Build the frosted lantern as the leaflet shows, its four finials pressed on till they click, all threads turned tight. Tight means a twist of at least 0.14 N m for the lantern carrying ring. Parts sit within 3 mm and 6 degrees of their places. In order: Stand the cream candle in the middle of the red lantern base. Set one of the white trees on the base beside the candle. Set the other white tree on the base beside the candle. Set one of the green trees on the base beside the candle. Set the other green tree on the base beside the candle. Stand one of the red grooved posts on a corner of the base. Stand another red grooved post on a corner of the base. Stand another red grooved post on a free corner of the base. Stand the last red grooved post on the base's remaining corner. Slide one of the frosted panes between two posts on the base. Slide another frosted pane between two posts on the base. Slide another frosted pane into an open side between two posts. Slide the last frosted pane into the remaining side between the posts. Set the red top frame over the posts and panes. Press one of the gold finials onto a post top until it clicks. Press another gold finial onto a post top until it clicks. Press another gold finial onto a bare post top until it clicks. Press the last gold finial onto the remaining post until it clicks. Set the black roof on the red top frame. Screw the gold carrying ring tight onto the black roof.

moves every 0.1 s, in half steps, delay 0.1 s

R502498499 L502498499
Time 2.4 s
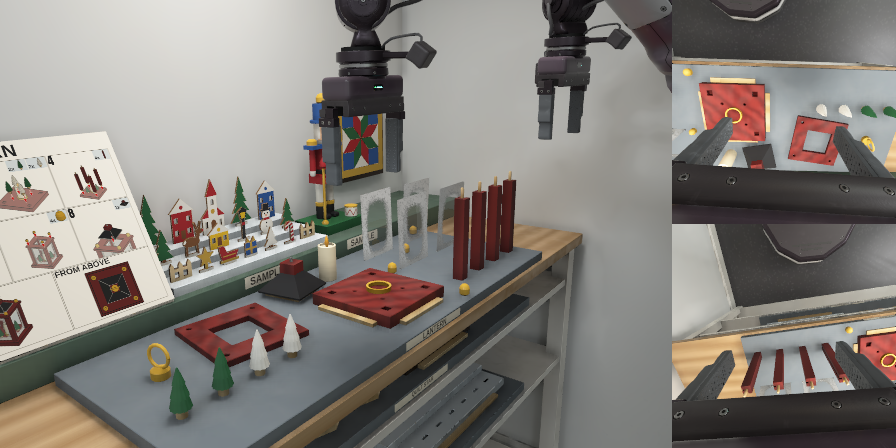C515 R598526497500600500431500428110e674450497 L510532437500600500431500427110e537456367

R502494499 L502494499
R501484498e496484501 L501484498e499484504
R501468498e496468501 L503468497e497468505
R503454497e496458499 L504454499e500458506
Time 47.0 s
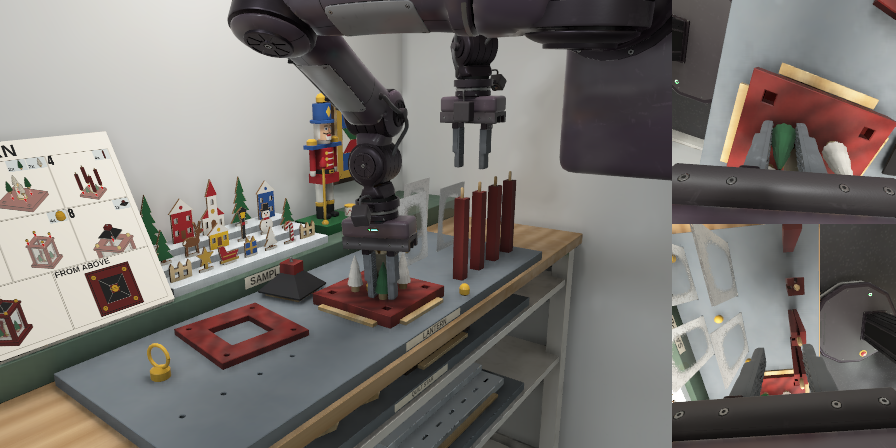C515 R564542515500600499576500435040e634451526 L517586464505600497409505542024e488479408

hold
hold
hold
hold
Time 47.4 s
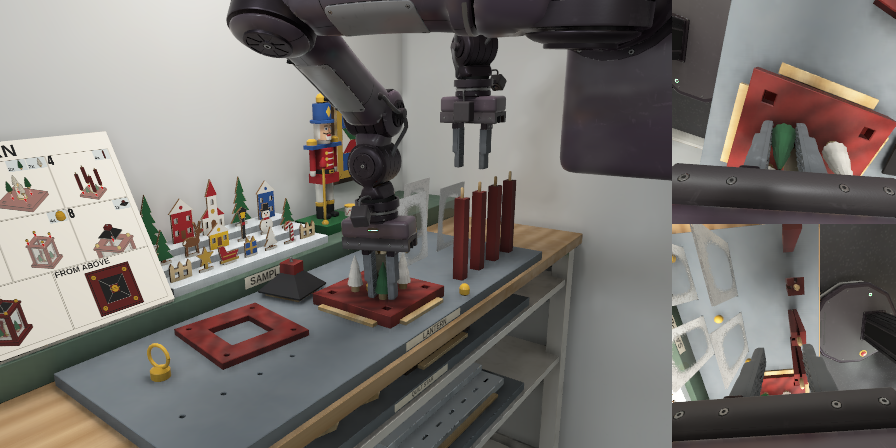C515 R564542515500600499576500435040e634451526 L517586464505600498409506542032e487479407

hold
R500498494 L501494498
R493500477 L501476498
R483502459 L499452498
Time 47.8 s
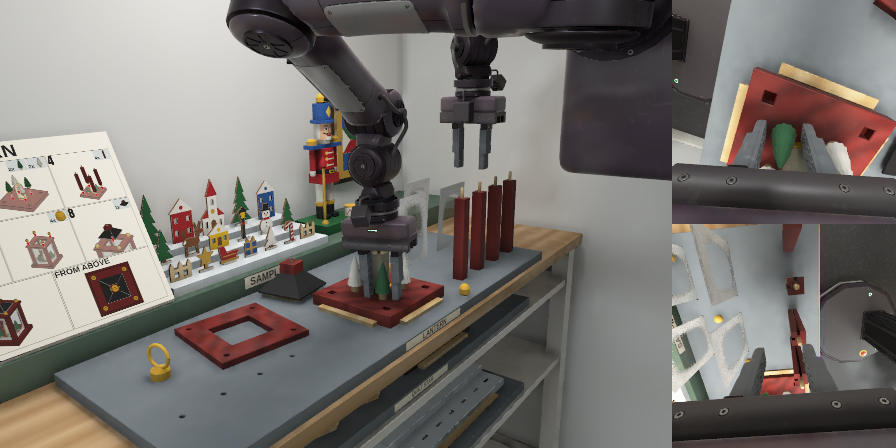C515 R563542513500600499576500435040e632451526 L518584464505600498409505542038e487478407

R475506439 L499426498
R470512430 L499408496500500500520e500448487
R475530441 L494410494498498501500e499448482
R486550460 L482426489498492501500e497460478
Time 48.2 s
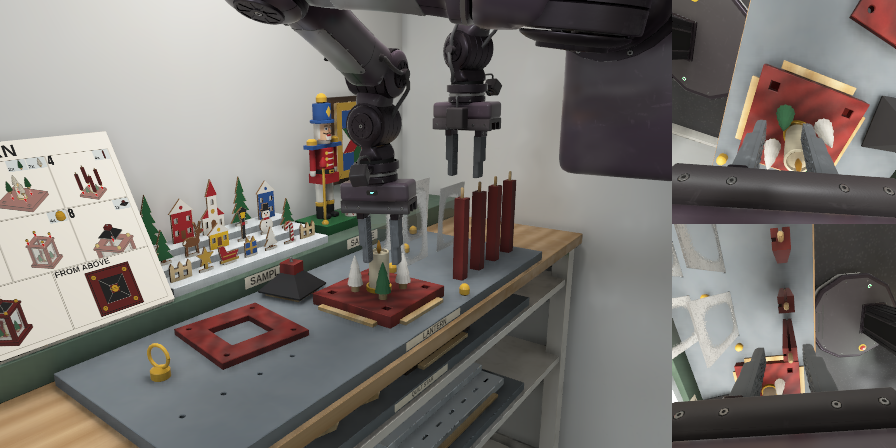C515 R557546500500600500576500435040e622450525 L517566464505600498409505541038e486468403

R492564481 L456456480498478501500e486480460
R498570494 L429486467499462502500e480496450
R499560496 L410510459499454502500e479508444
R501542496 L400524453499450504500
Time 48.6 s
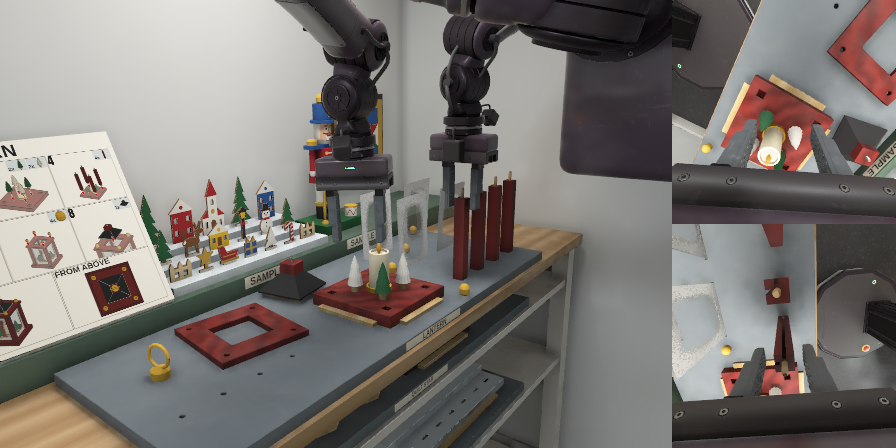C515 R556561498500600499576499435040e615456527 L503562458504600498402504517058e483466392

R501520498 L397528452501448504500
L397528452501446504500
L397528452499446504500
L398528454499448502500e493516464
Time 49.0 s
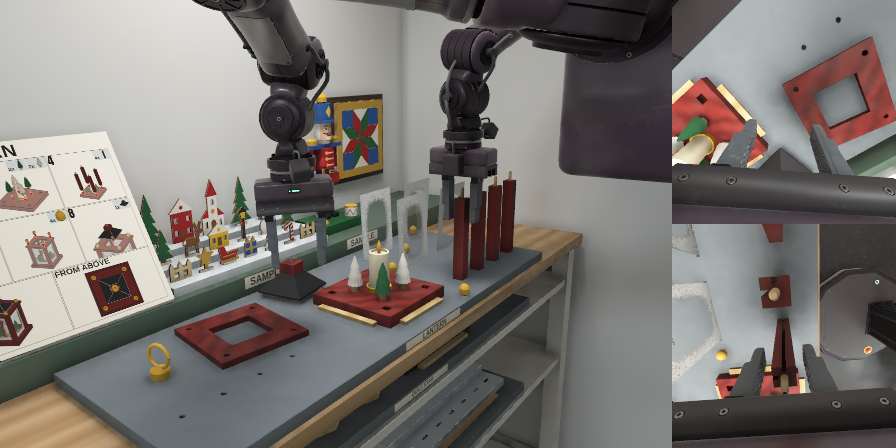C515 R556563498500600500576500435040e614458527 L479568447502600499403502476058e479471379

L398528454501448504500e496516472
L400530455501448504500e496524480
L415542461501456504500e496526489
L434550470501466504500
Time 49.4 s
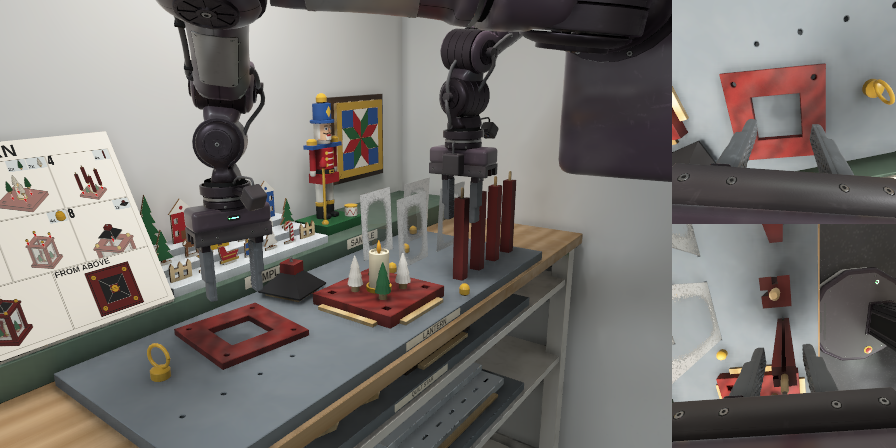C515 R556563498500600500576500435040e614458527 L458576438501600500418501442058e478475374

L461548483501478502500
L485540492
L499522498
L504506499501500502500
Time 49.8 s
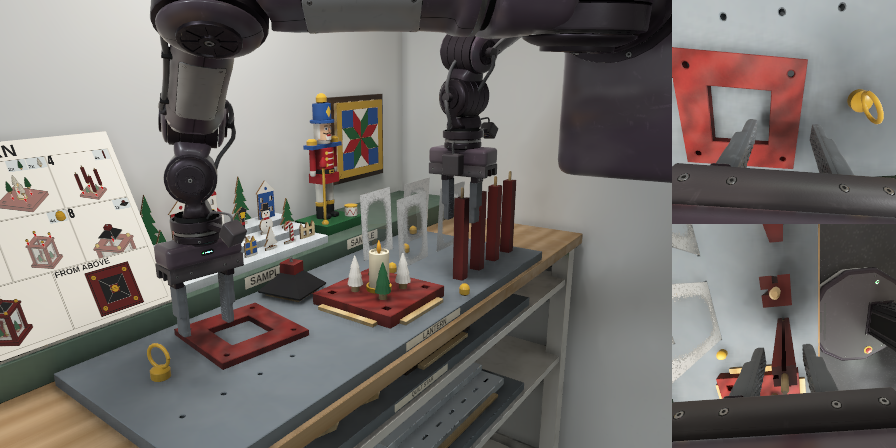C515 R556563498500600500576500435040e614458527 L452585435500600500425500434058e478480375

hold
hold
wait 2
R502500501
hold
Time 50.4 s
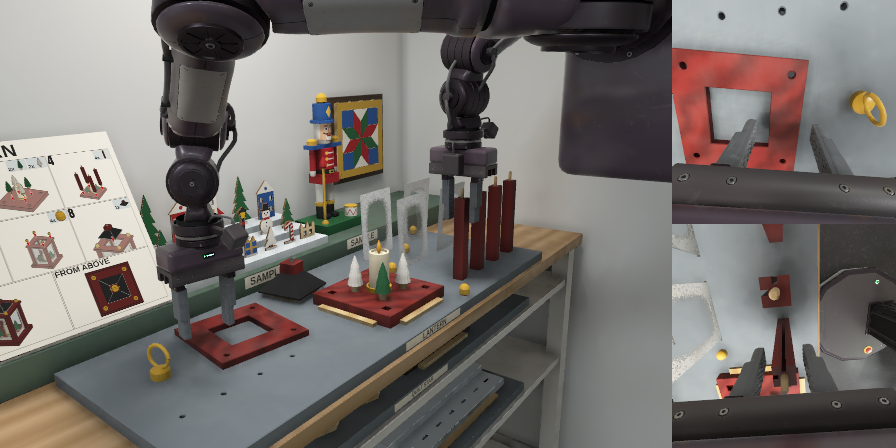C515 R556563498500600500576500435040e614458527 L452585435500600500425500434058e478480374

hold
hold
R502500499500500500460 L502498499
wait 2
R504498499
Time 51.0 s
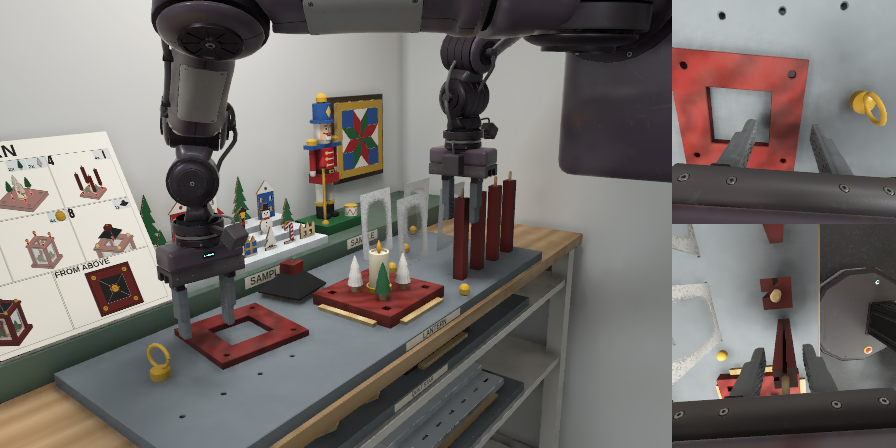C515 R556564498500600499576500435029e614458527 L452585435500600500425500434058e478480374

hold
hold
R502486499
R502466499
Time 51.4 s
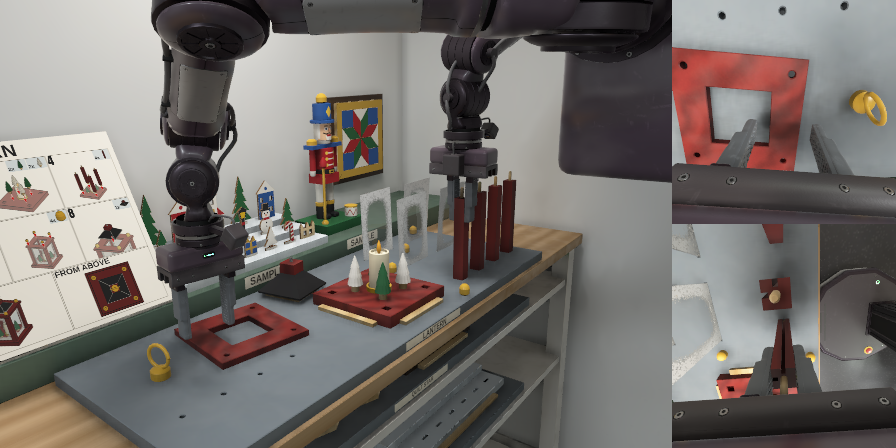C515 R556563498500600500576500435020e615457527 L452585435500600500425500434058e478480374

R499442496e510470491
R495420489e510460484
R479416471e490458480
R459426448e457462476
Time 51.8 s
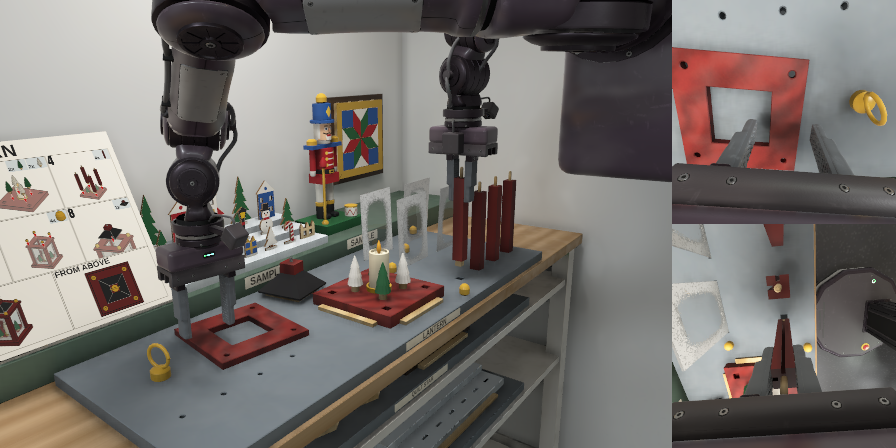C515 R555549497500600500576500435020e616450524 L452585435500600500425500434058e478481374

R441442432e430466469
R432456422e417472463
R429464419e413478456
R430466417e416484451
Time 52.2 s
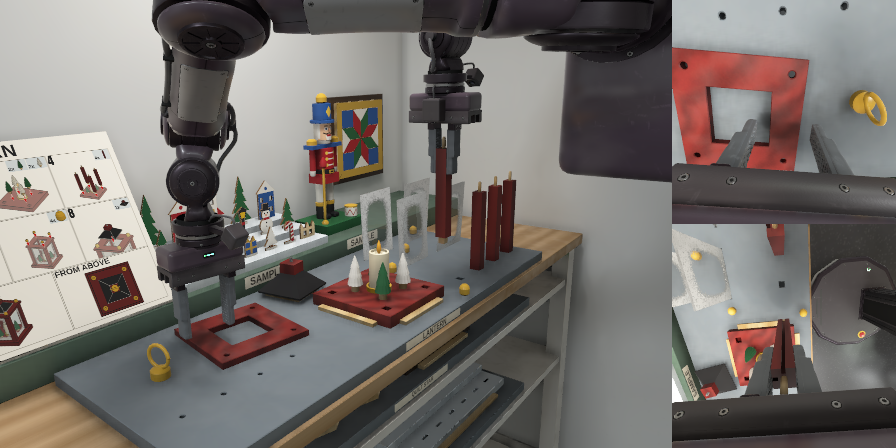C515 R541537482501600500576500435020e600443516 L452585435500600500425500434058e478480375

R432470416e418488446
R433478418e421492441
R437496423
R446520435
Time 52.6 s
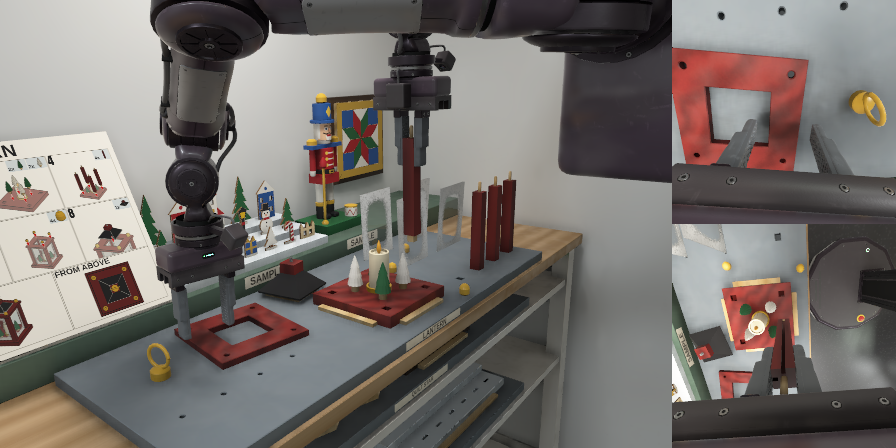C515 R526532463501600500576499435020e582441503 L452585435500600500425500434058e478480374

R463544455
R480564477
R493566492
R502554499e480528498
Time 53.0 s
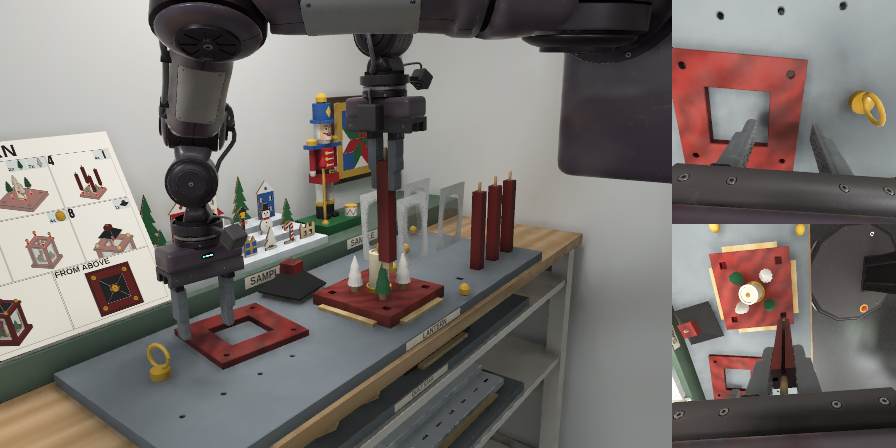C515 R518543454501600500576499435020e572448498 L452585435500600500425500434058e478480375

R504534499e489514497
hold
hold
R502498501
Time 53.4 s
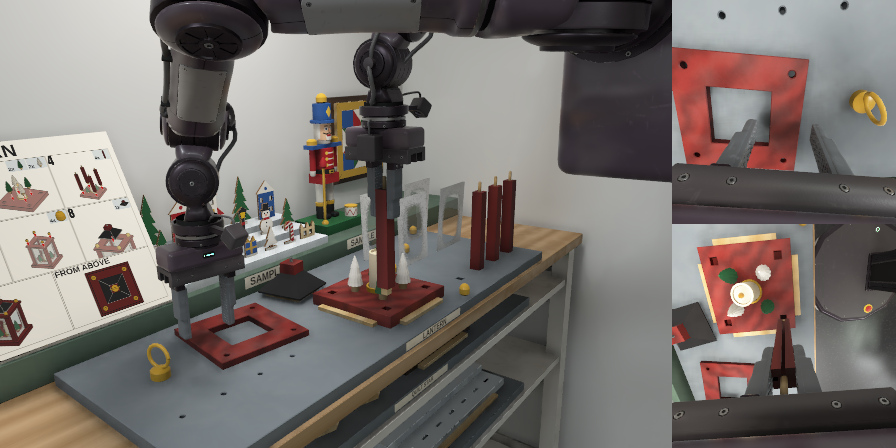C515 R518549454500600499576500435020e571450498 L452585435500600500425500434058e478480374

hold
R505506503
R505516503
R502522501
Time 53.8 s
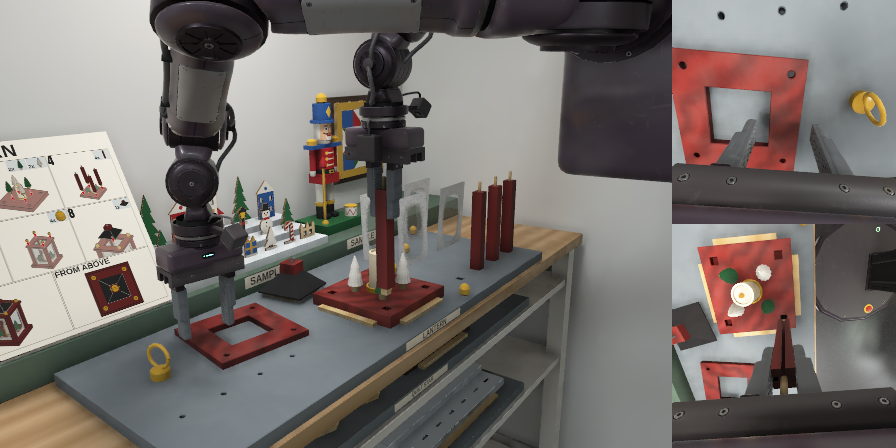C515 R518551454500600500576500435020e571451498 L452585435500600500425500434058e478480374

R502522501
R502520501501500502500
R502518501
R504518501
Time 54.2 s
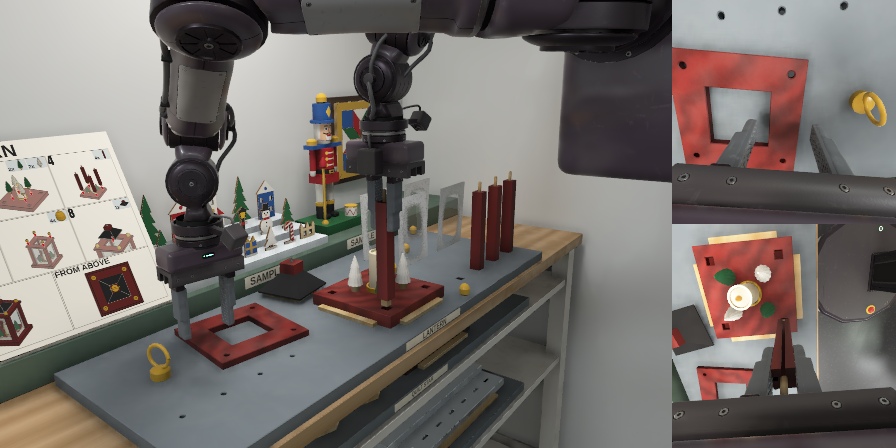C515 R518556455500600500576500435020e570454499 L452585435500600500425500434058e478480374

R502516501
R502512499
R502506499
hold
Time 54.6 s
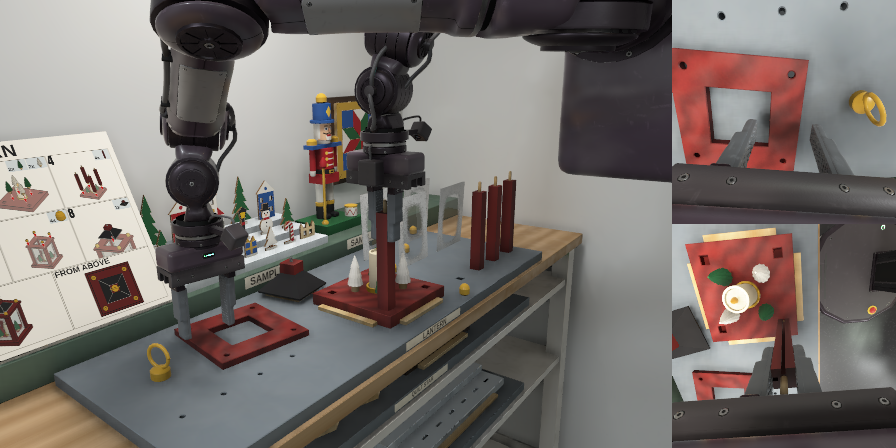C515 R518559455500600500576500435020e569455498 L452585435500600500425500434058e478480375

R502502501
hold
R502502501500500500514
hold
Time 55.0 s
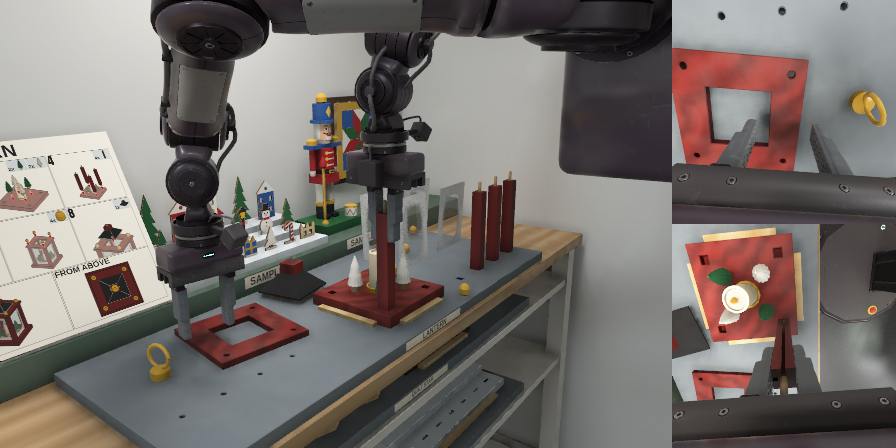C515 R518559455500600499576499435020e569455499 L452585435500600500425500434058e478480375

hold
hold
hold
hold
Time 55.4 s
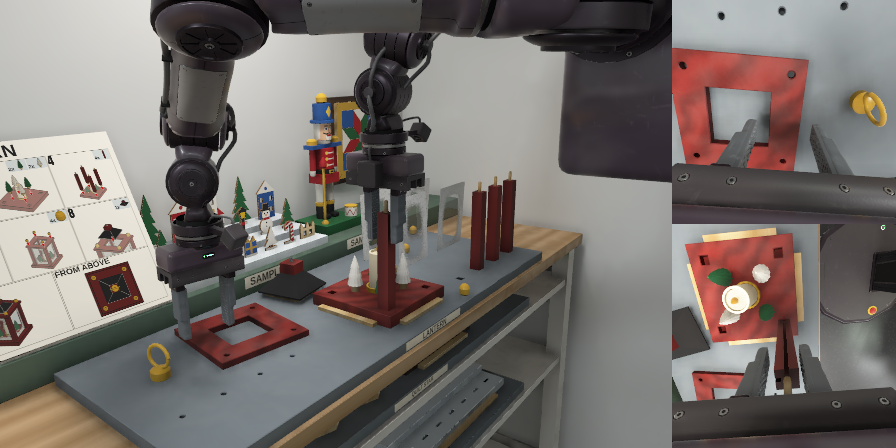C515 R518559455500600500576500435034e569456499 L452585435500600500425500434058e478480375

R504484499
R504460499
R502436499
R502414501e524452495
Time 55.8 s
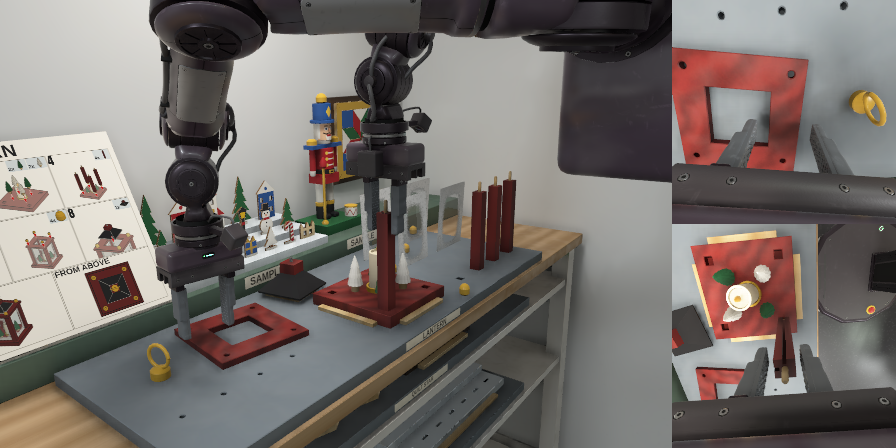C515 R518551455500600500576500435034e571452499 L452585435500600500425500434058e478480374

R509408508500496500507
R517420516500486500500
R534446536500470500500
R556476560500452500500
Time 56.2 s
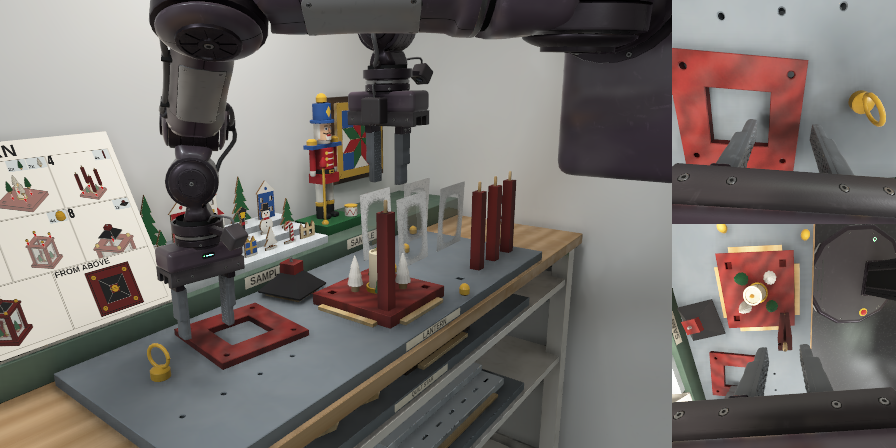C515 R521535459500600500583500445034e580442501 L452585435500600500425500434058e478480374

R570498579500440500500e575480548
R577508587500432500500e582484548
R579512587500430500500e585492545
R579514587500430500500e588498540
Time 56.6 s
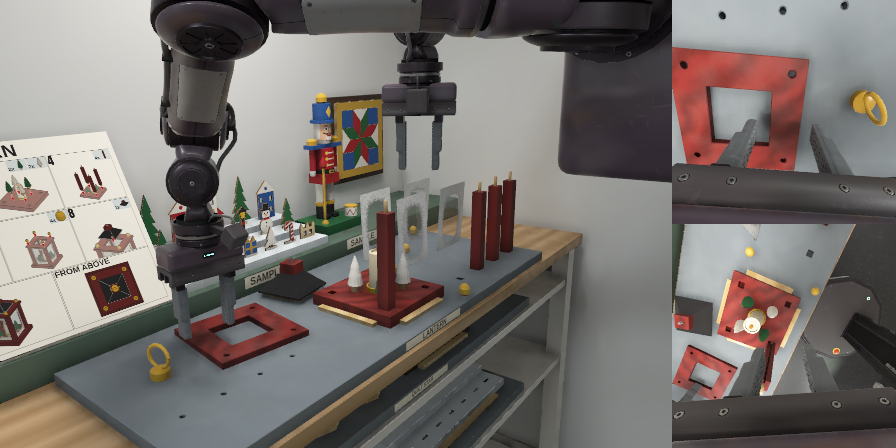C515 R537536477499600499600501491041e599438512 L452585435500600500425500434058e478480375

R579514587500430500500e587502532
R579514587500428500500e589506529
R579516587502428499500e590528535
R579516587502428499500e591546537
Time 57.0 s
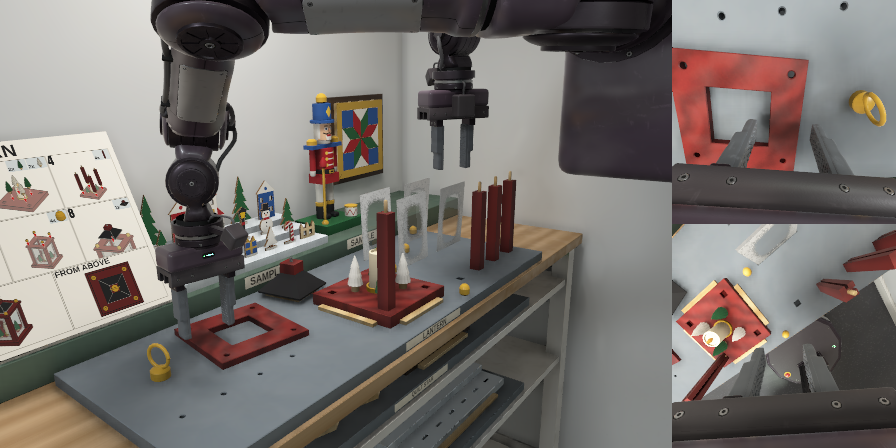C515 R554539496500600499590501544041e620441520 L452585435500600500425500434058e478480374

R573526580502434499500e581554532
R560544565502446499500e557550522
R540566542502464499500e525554521
R519582519502484499500e497562526
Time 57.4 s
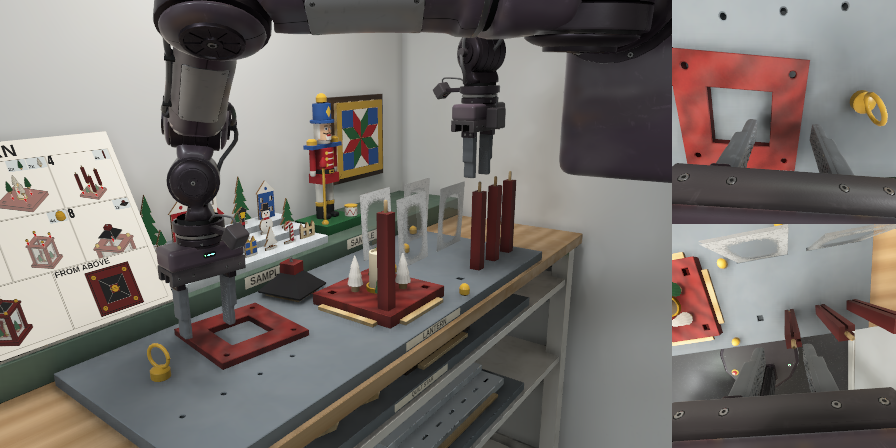C515 R567549511500600500566500575041e634453526 L453585435500600500425500434058e478481374

R505580503e480556523
R499562498500500500500e479542515
R499536498e486528509
R501514498
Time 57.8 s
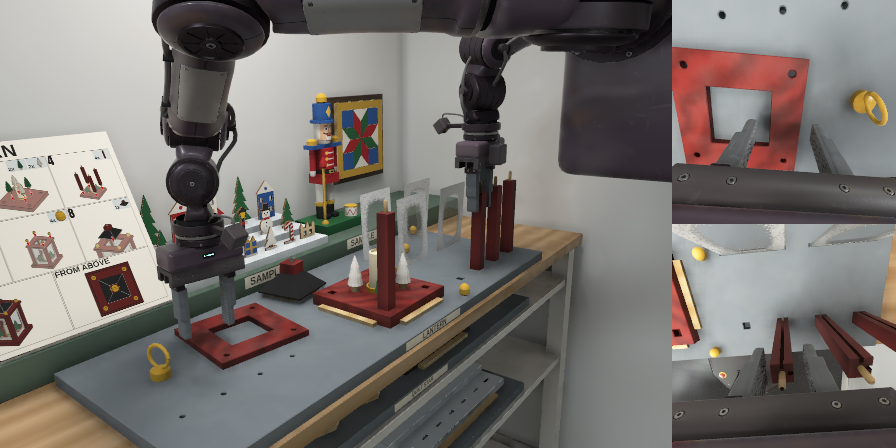C515 R567563511501600499564500577041e632463530 L452585435500600500425500434058e478480374

hold
hold
hold
hold
R499498498500500500460
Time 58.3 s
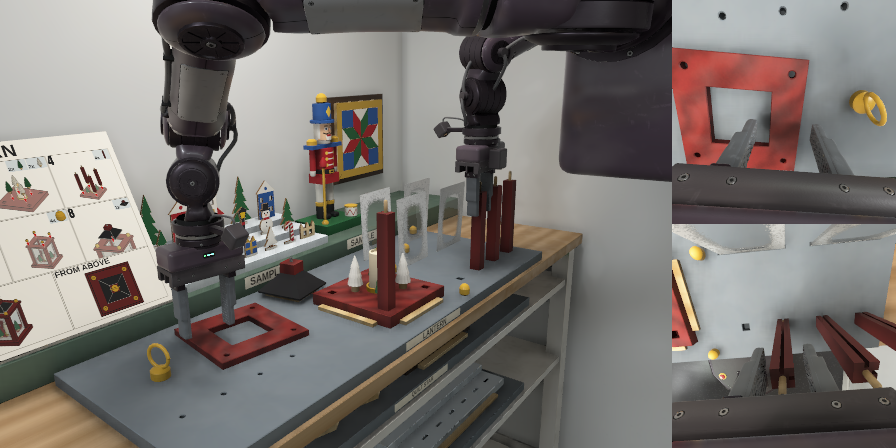C515 R567564511500600500564500576041e632463530 L452585435500600500425500434058e478480375

hold
hold
hold
hold
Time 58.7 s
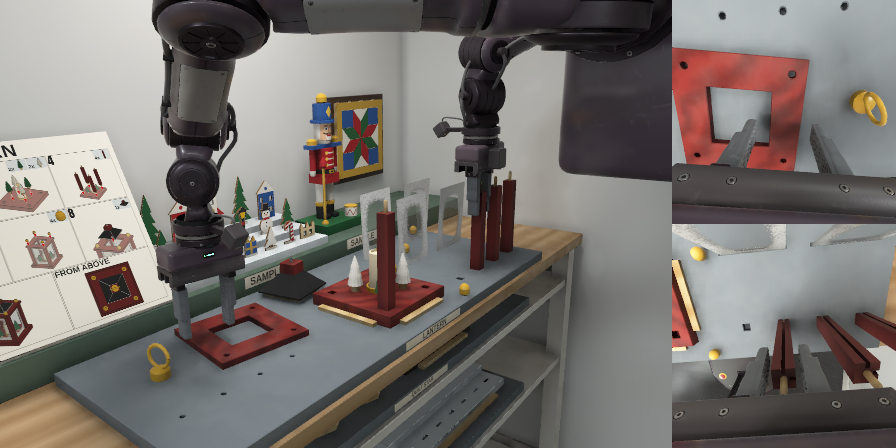C515 R567563511500600500564500576020e631463530 L452585435500600500425500434058e478480375

R502498499
R502494499
R502472499
R499448498500502500500
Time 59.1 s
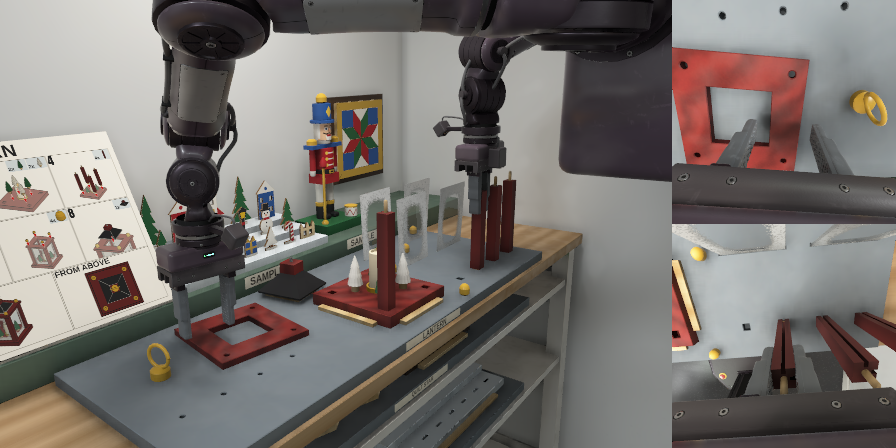C515 R567561511500600500564500576020e632462529 L452585435500600500425500434058e478480374

R489428491500508500500
R473420481500518500500
R444430467500538500500
R414448453499556498500e403456484
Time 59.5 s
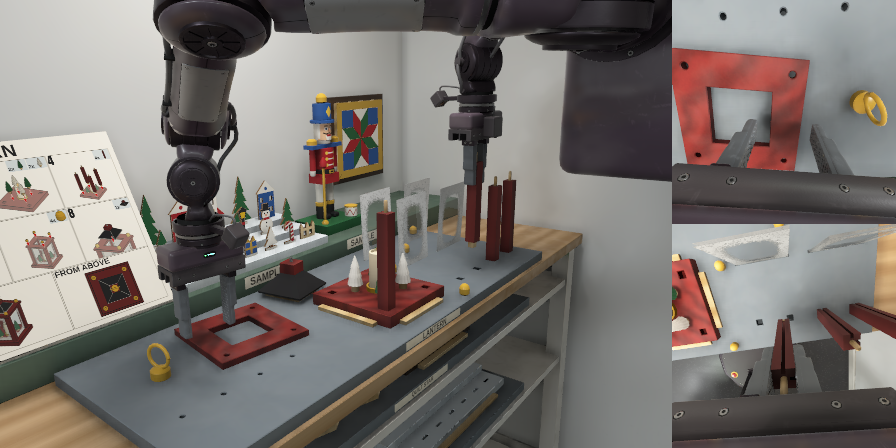C515 R560545508500600500576501565020e628456528 L453585435499600500425500434058e478480375

R399462443499564498500e384446469
R394466441500566500500e386460464
R396468440501568502500e391476460
R398470439501570502500e394476449
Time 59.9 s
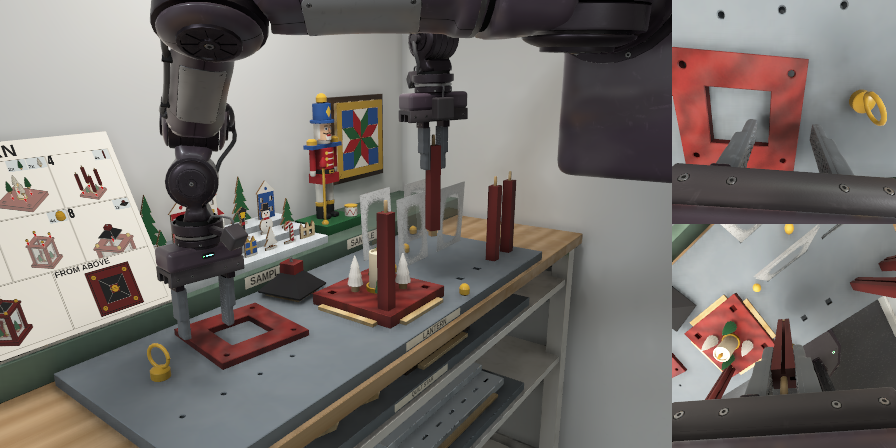C515 R537538495501600500598500521020e604447520 L452585435500600500425500434058e478480374

R396470442501568502500e398482441
R397470444500568500500e404484431
R397472444500570500500e408492426
R399478443501568502500e412498418
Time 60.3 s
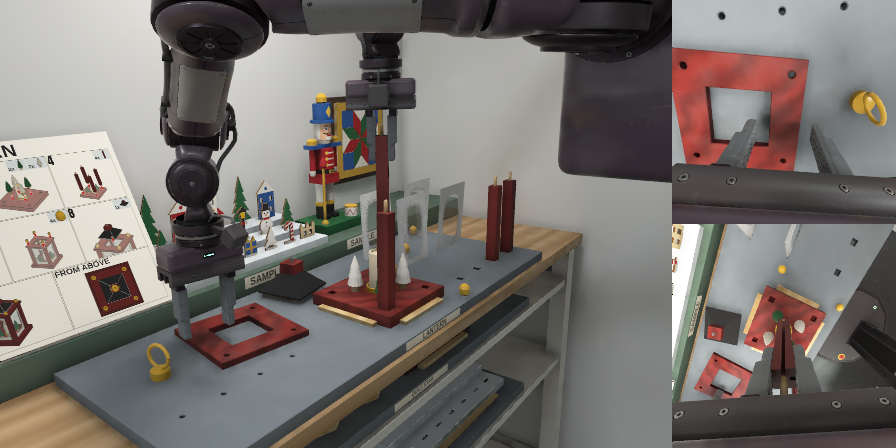C515 R513531482501600500595499468020e583443505 L452585435500600500425500434058e478480374

R411502450501560502500e421514426
R427526460501548502500e432534441
R458558477499530502500e449550472
R485580492501514502500e469552495
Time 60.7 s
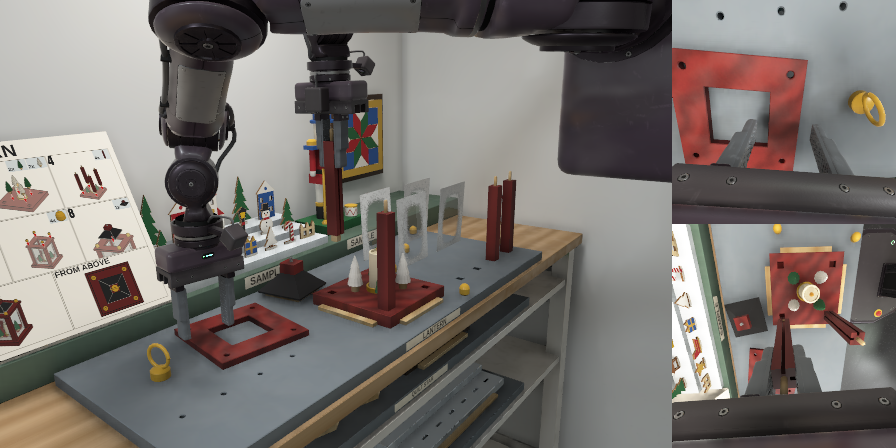C515 R497537473500600500578500437020e568449493 L452585435500600500425500434058e478480374

R501574502
R503552503
R504526501
Re495518504
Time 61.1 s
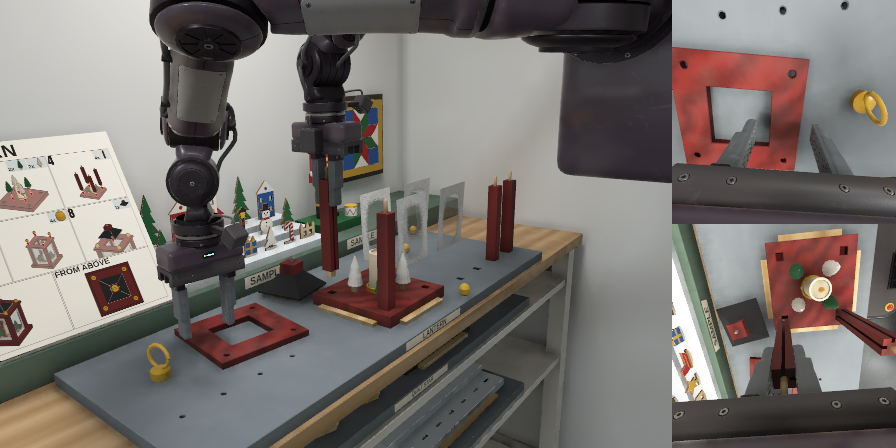C515 R496549473500600500576500435020e566455494 L452585435500600500425500434058e478480374

R504498499
hold
hold
hold
R504498501
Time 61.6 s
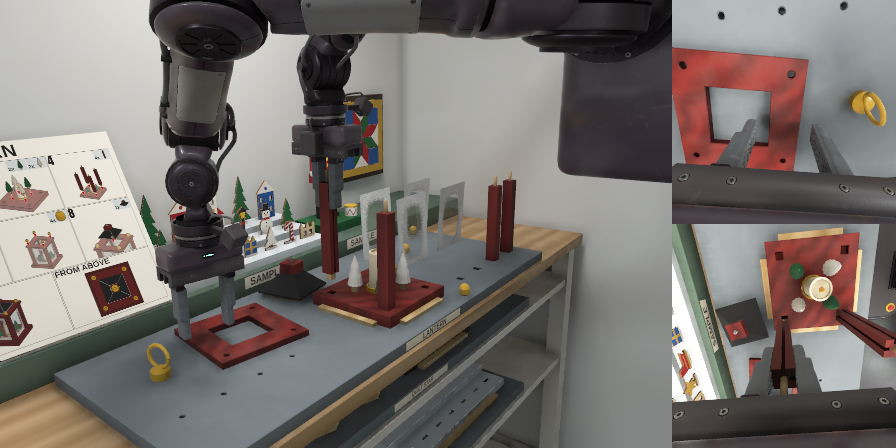C515 R496549473500600500576500435020e565457494 L452585435500600500425500434058e478480374

R506498500
hold
hold
hold
R502508499
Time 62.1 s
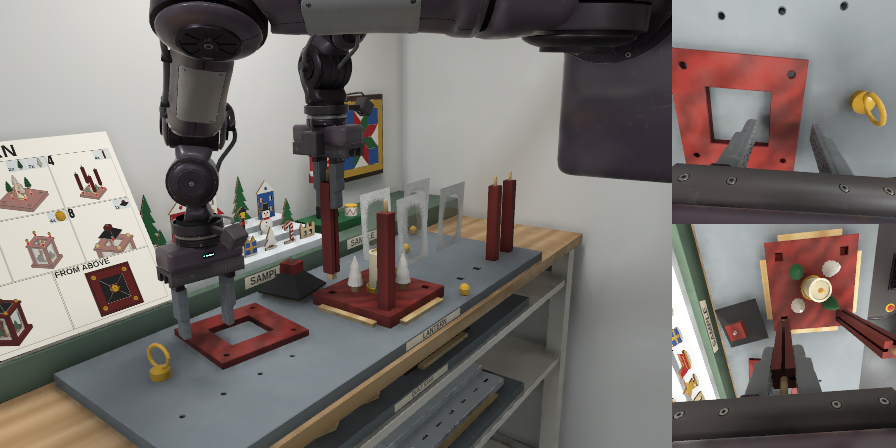C515 R497549473500600500576500436020e566456495 L452585435500600500425500434058e478480374

R504520499
R504524499
R504522499
R504518499
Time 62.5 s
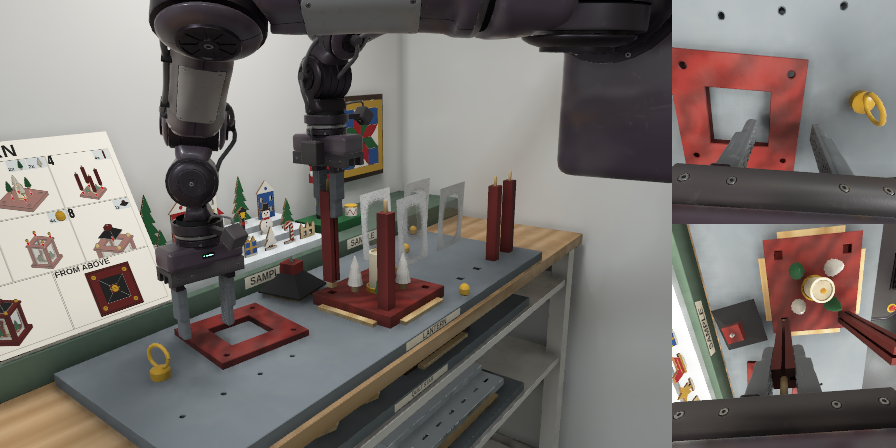C515 R497554473500600500576500436020e565459495 L452585435500600500425500434058e478480374

R504516501
R504518501
R502516501
R502508499
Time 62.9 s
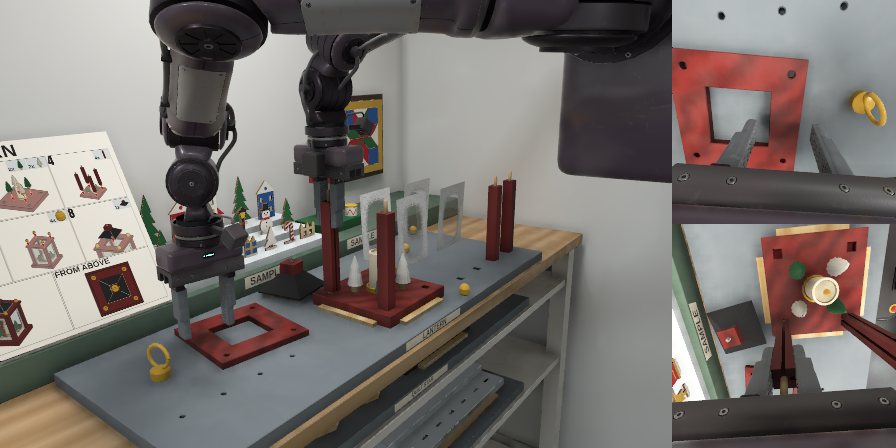C515 R497558473500600500576500436020e564462495 L452585435500600500425500434058e478480374

hold
hold
R504502501498500501514
hold
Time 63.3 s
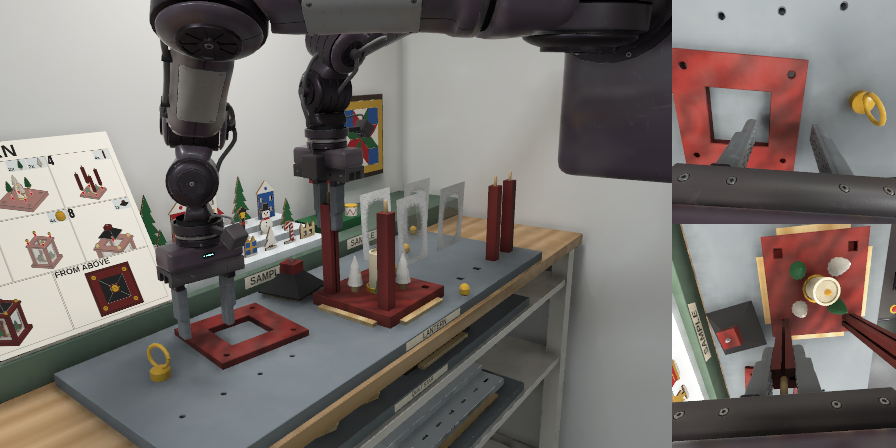C515 R497558473500600500576500435020e564462495 L452585435500600500425500434058e478480374

hold
hold
R502498499
hold
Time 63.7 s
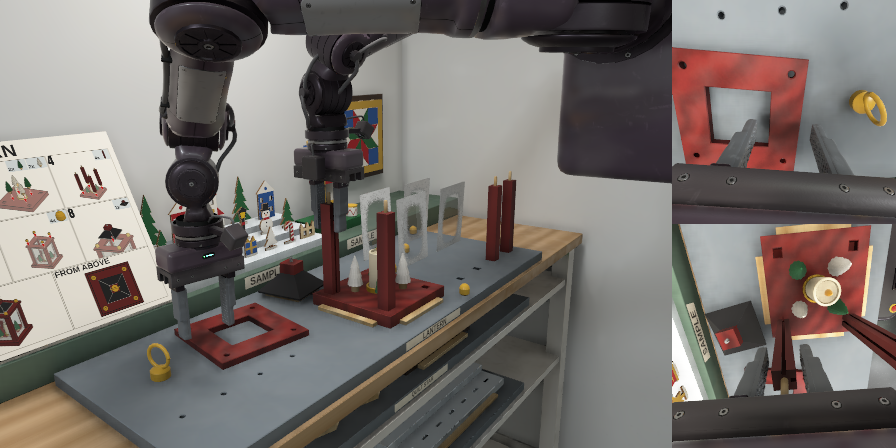C515 R497559473500600499576500435034e564462495 L452585435500600500425500434058e478480374

R504484499
R504462501
R504436501e508464491
R504414499e510452486
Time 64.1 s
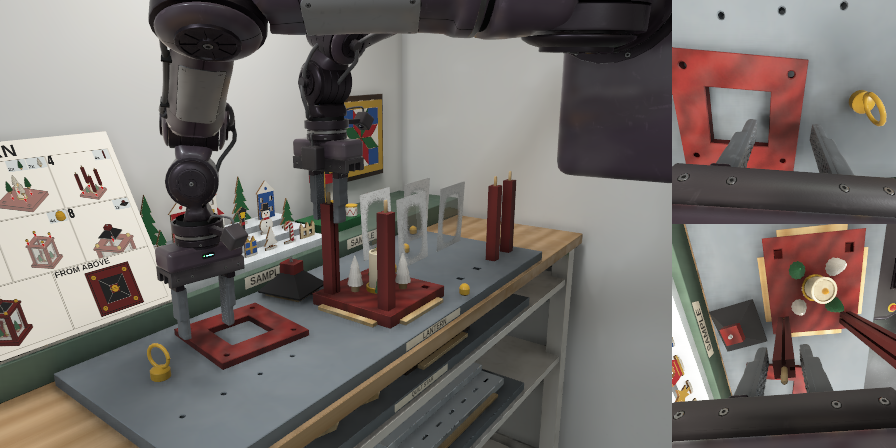C515 R497551473500600499576500435034e566457495 L452585435500600500425500434058e478480374

R509408503500500500507e516452491
R522420510e523456501
R544442526e539454517
R572468545e559460543
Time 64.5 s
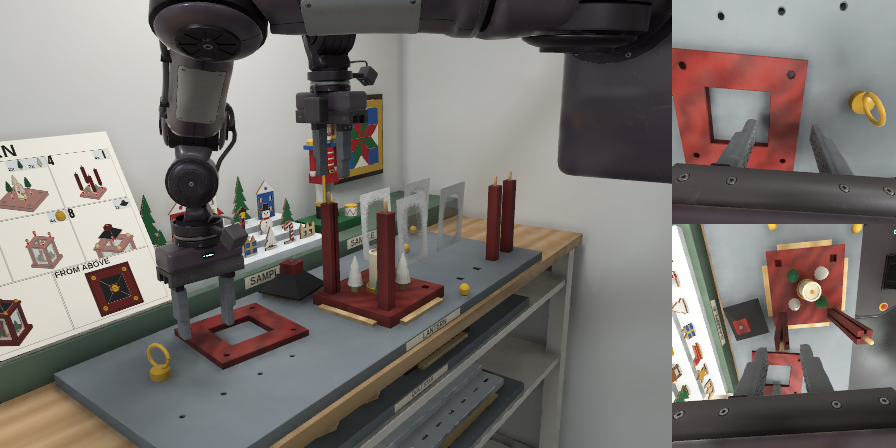C515 R501534475499600500576500435041e573446497 L452585435500600500425500434058e478480374

R593488557e574476563
R604500564e581490567
R604504564e586496561
R602506561
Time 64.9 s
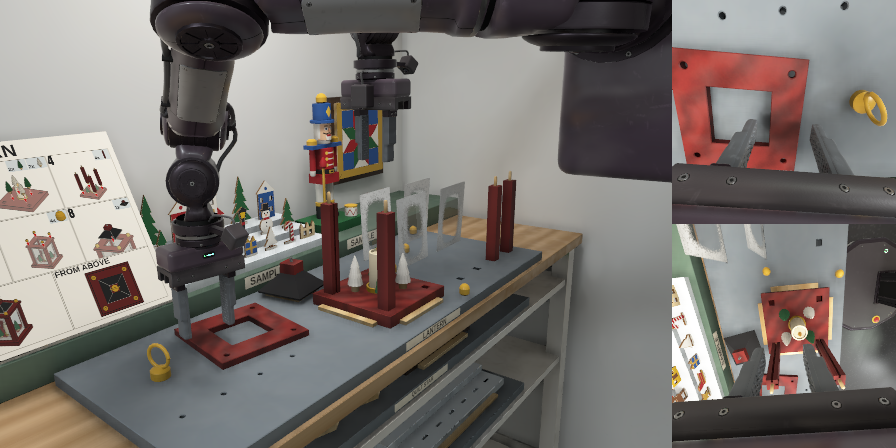C515 R522533489499600499576500435041e592442511 L452585435500600500425500434058e478480374

R602504561
R603504563
R603506563e597508531
R601506563
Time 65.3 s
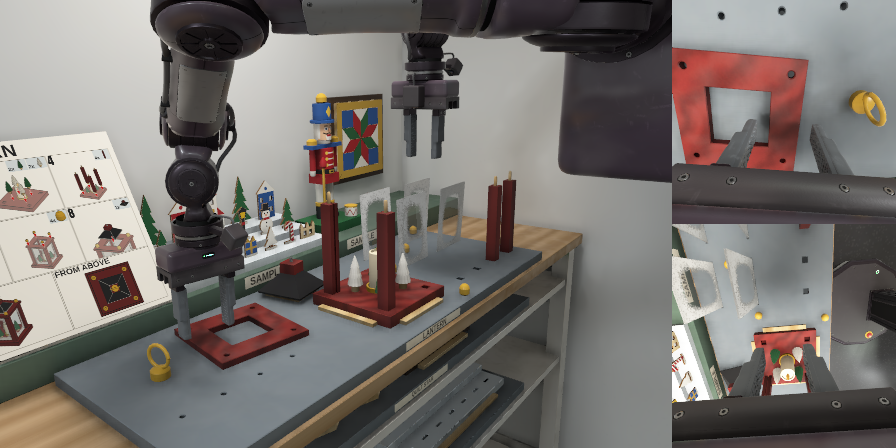C515 R544535503499600499576500435041e615444521 L452585435500600500425500434058e478480374

R601504563
R603504563
R600508559e595532504
R595516559e589534498
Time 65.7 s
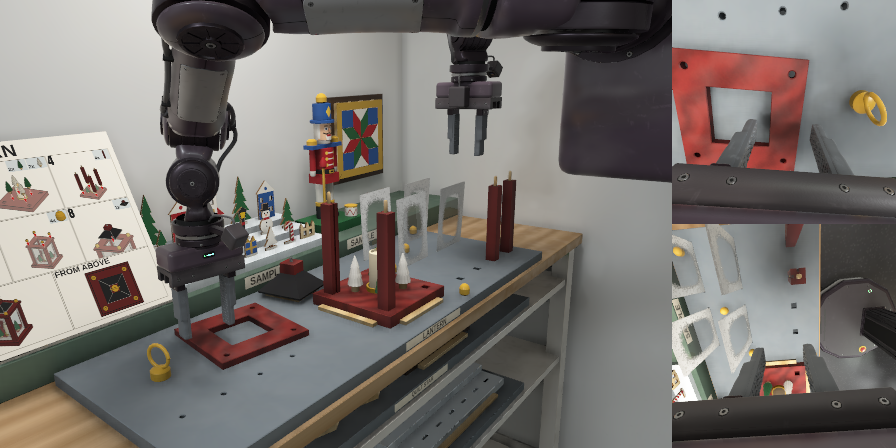C515 R566536517499600499576500436041e639450524 L452585435500600500425500434058e478480374

R577534547e566550503
R551560528
R526580515
R508588506
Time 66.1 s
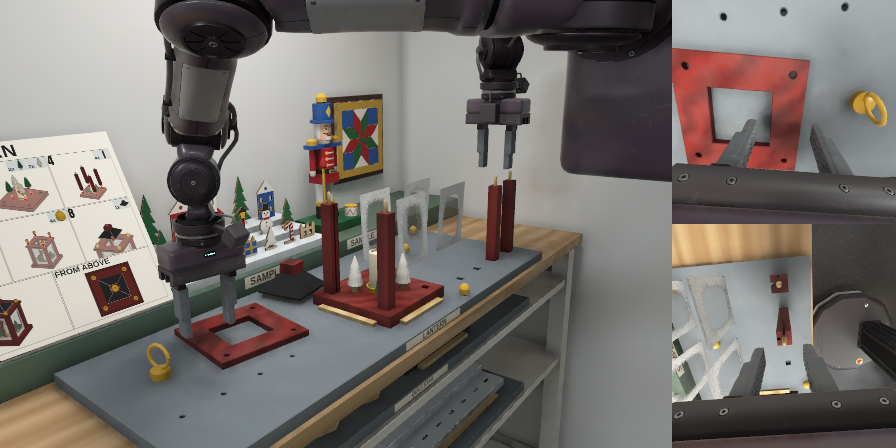C515 R578549524499600499576500436041e650461525 L453585436499600500425500434058e478480375

R502580499502500499500e479532515
R501560498e485534513
R501536498e492524509
Re493512504
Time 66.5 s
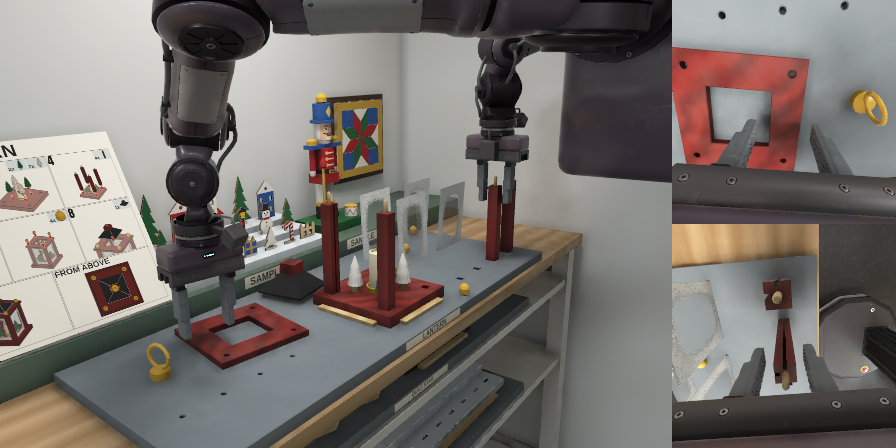C515 R578563525500600499577500436041e647467528 L452585435500600500425500434058e478480374

R501500498
hold
hold
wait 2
R499498496
